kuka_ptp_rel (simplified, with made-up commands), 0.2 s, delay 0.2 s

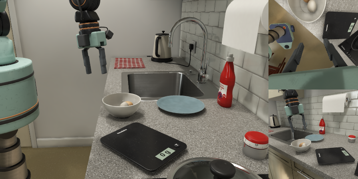R joints 84 30 11 108 -13 34 -75, 161 -532 198, 1 -14 -99, 17 -98 14, 57. Torso joints 292. Camera -301 -1117 387, 70 63 -32, 67 -74 0

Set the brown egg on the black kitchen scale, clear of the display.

PTP_REL {A1 -9.60, A2 0.99, A3 -7.08, A4 2.66, A5 -6.17, A6 -7.25, A7 5.24}
